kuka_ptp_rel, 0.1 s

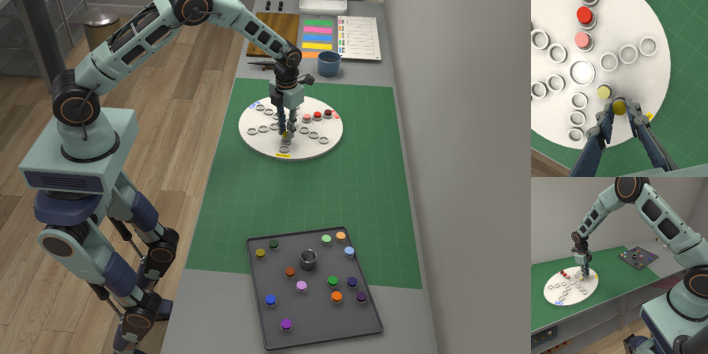R joints -24 50 11 85 -10 43 -12, 527 303 881, 3 4 -100, 76 -65 0, 24. Torso joints 402. Base. Camera 585 -940 1867, -7 72 -69, 99 10 0

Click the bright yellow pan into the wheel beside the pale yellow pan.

PTP_REL {A1 -0.07, A2 0.38, A3 -0.07, A4 -0.07, A5 -0.05, A6 -0.30, A7 0.04}
GRIP(14.7)
